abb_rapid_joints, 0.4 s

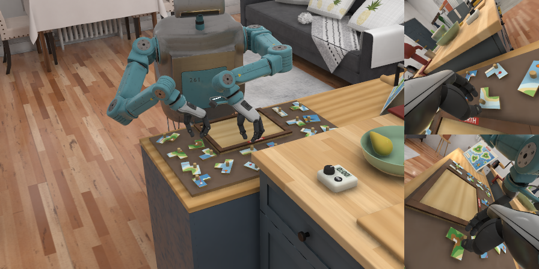R joints 68 28 -35 102 76 -93 -25, 537 -108 69, 0 0 -100, 21 98 0, 18, tips 16 30 124, 24 64 125, 6 63 125. L joints 108 7 -93 77 60 -105 115, 624 69 70, -1 0 -100, -66 -76 0, 19, tips 15 -30 124, 24 -63 125, 6 -64 125. Torso joints 152. Base. Camera 2191 -370 968, -87 15 -48, 20 98 -6
T_ROB_R: MoveAbsJ [68.3,28.1,-35.3,101.7,76.1,-92.5,-25.1], vmax, fine, tool0;
T_ROB_R: g_MoveTo 18.5;
T_ROB_R: Set_thumb [15.5,30.1,124.4];
T_ROB_R: Set_index [23.7,63.7,125.4];
T_ROB_R: Set_middle [6.0,63.4,125.4];
T_ROB_L: MoveAbsJ [108.2,7.3,-93.0,77.4,59.6,-105.3,115.0], vmax, fine, tool0;
T_ROB_L: g_MoveTo 18.6;
T_ROB_L: Set_thumb [14.7,-30.0,124.3];
T_ROB_L: Set_index [23.9,-63.4,125.1];
T_ROB_L: Set_middle [6.3,-63.8,125.2];
Set_torso [151.5];
Set_base [0.0,0.0,0.0];

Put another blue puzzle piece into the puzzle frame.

T_ROB_R: MoveAbsJ [67.8,27.7,-35.9,100.7,76.1,-91.9,-27.8], vmax, fine, tool0;
T_ROB_R: Set_thumb [15.4,30.1,124.4];
T_ROB_R: Set_index [23.0,63.3,125.6];
T_ROB_R: Set_middle [6.0,63.3,125.3];
T_ROB_L: MoveAbsJ [107.1,6.6,-93.5,75.8,58.6,-104.4,115.4], vmax, fine, tool0;
T_ROB_L: g_MoveTo 18.5;
T_ROB_L: Set_thumb [14.5,-30.1,124.3];
T_ROB_L: Set_index [23.9,-63.6,125.2];
T_ROB_L: Set_middle [6.3,-64.0,125.2];
